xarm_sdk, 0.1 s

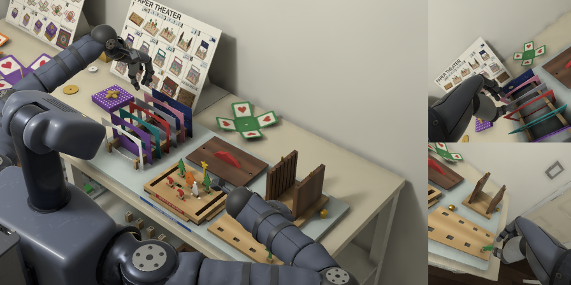R 465 -254 926, 6 -1 -100, 97 -23 6, 5, tips 15 32 125, 15 61 126, 6 43 74, -10 40 66, -21 40 59. L 701 340 1012, 0 0 -100, -99 12 0, 16, tips 15 -31 124, 23 -63 125, 6 -62 125, -10 -40 66, -21 -39 59. Base. Camera -488 -757 2066, 64 45 -62, 57 -82 -1
right.set_servo_cartesian([465.0, -254.2, 925.5, 176.6, -0.1, 76.5])
right.set_gripper_position(43)
right.move_thumb(14.8, 32.4, 124.6)
right.move_index(15.4, 61.3, 125.8)
right.move_middle(5.8, 43.2, 74.4)
right.move_ring(-9.9, 40.2, 65.8)
right.move_little(-21.0, 39.6, 59.3)
left.set_servo_cartesian([701.0, 340.1, 1011.6, -179.9, -0.1, -96.7])
left.set_gripper_position(143)
left.move_thumb(15.2, -31.0, 124.5)
left.move_index(23.4, -62.6, 125.0)
left.move_middle(5.8, -61.7, 125.5)
left.move_ring(-9.9, -40.2, 66.4)
left.move_little(-21.2, -38.6, 59.1)
base.move(0.0, 0.0, 0.0)

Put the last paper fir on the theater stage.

right.set_servo_cartesian([464.8, -255.8, 900.2, 176.4, -0.2, 76.5])
right.set_gripper_position(45)
right.move_thumb(15.1, 31.8, 124.5)
right.move_index(15.2, 61.2, 125.7)
right.move_middle(5.7, 43.2, 74.5)
right.move_ring(-9.9, 40.2, 65.0)
right.move_little(-20.7, 39.5, 59.3)
left.set_servo_cartesian([701.6, 341.1, 1010.9, -179.9, -0.1, -96.7])
left.set_gripper_position(141)
left.move_thumb(15.3, -30.9, 124.5)
left.move_index(23.9, -62.6, 124.8)
left.move_middle(5.8, -61.1, 125.0)
left.move_ring(-10.4, -40.2, 65.9)
left.move_little(-20.8, -38.7, 59.3)
